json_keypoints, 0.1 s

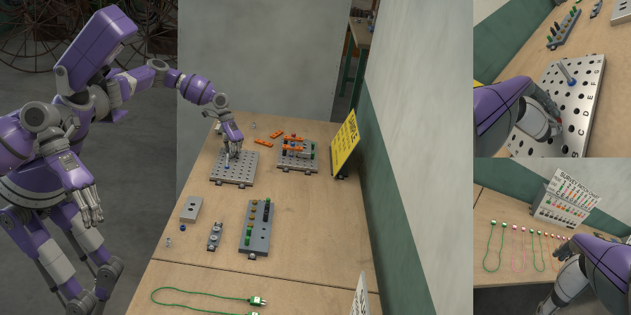R 375 -407 318, 0 0 -100, 92 -38 0, 96, tips 15 -12 123, 21 106 124, 4 106 125, -13 107 122. L 448 483 36, -1 1 -100, -84 55 1, 9, tips 18 -35 124, 24 -58 125, 6 -58 125, -10 -43 57. Base. Camera 939 -1139 954, -24 84 -48, 95 31 7
{"right": {"points": [374.2, -407.1, 438.4, 321.0, -384.4, 318.4, 428.1, -428.8, 318.5], "thumb": [15.0, -12.1, 123.1], "index": [21.1, 105.7, 124.2], "middle": [4.0, 106.3, 125.3], "ring": [-12.5, 106.7, 121.6]}, "left": {"points": [448.9, 482.0, 156.1, 436.3, 490.4, 36.2, 460.2, 474.8, 36.0], "thumb": [18.1, -34.6, 123.8], "index": [24.3, -58.0, 124.8], "middle": [6.5, -58.4, 125.0], "ring": [-10.0, -42.8, 56.6]}, "base": [0.0, 0.0, 0.000]}

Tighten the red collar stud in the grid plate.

{"right": {"points": [374.7, -406.8, 438.4, 321.4, -384.1, 318.4, 428.5, -428.5, 318.4], "thumb": [14.9, -12.0, 123.1]}, "left": {"points": [449.2, 482.4, 154.1, 442.6, 490.8, 34.2, 453.8, 474.2, 34.1], "thumb": [16.0, -52.5, 117.1], "index": [22.4, -49.5, 121.8], "middle": [6.1, -49.9, 120.9], "ring": [-10.0, -42.8, 56.5]}}
